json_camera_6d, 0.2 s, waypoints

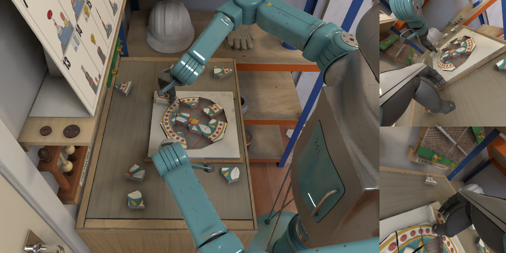R -73 -104 1059, -2 61 79, -47 -70 53, 31, tips 15 24 125, 21 68 125, 4 71 125. L -47 112 873, -1 62 78, 21 77 -60, 50, tips 15 -14 125, 21 -79 126, 4 -79 125. Base. Camera 842, 1 -62 -79
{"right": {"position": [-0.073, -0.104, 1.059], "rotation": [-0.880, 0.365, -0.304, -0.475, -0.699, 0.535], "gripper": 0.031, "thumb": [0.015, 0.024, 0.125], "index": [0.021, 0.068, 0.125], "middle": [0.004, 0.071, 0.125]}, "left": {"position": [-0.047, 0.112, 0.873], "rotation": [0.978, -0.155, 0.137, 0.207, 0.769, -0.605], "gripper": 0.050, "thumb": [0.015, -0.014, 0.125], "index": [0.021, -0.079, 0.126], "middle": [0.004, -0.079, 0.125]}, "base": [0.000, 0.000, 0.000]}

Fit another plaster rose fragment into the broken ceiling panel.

{"right": {"position": [-0.036, -0.062, 1.027], "rotation": [-0.826, 0.439, -0.354, -0.564, -0.653, 0.506], "gripper": 0.016, "thumb": [0.016, 0.033, 0.123], "index": [0.021, 0.064, 0.124], "middle": [0.004, 0.067, 0.125]}, "left": {"position": [-0.047, 0.112, 0.873], "rotation": [0.978, -0.155, 0.138, 0.207, 0.770, -0.604], "gripper": 0.050, "thumb": [0.015, -0.014, 0.125], "index": [0.021, -0.080, 0.126], "middle": [0.004, -0.079, 0.125]}, "base": [0.000, 0.000, 0.000]}
